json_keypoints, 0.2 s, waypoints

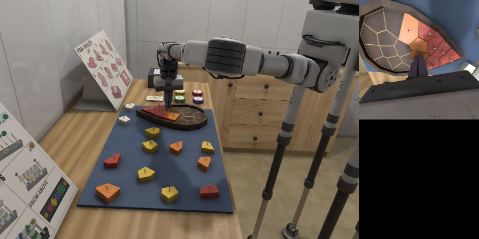R 604 -345 63, -1 0 -100, 99 -12 -1, 1. Base. Camera 967 584 531, -36 -80 -47, -92 39 5
{"arm": {"points": [605.4, -344.9, 182.5, 593.4, -343.8, 62.7, 614.5, -346.4, 62.4]}, "base": [0.0, 0.0, 0.000]}

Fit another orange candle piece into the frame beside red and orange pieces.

{"arm": {"points": [605.7, -344.3, 180.6, 587.8, -342.6, 60.8, 620.8, -346.6, 60.4]}}
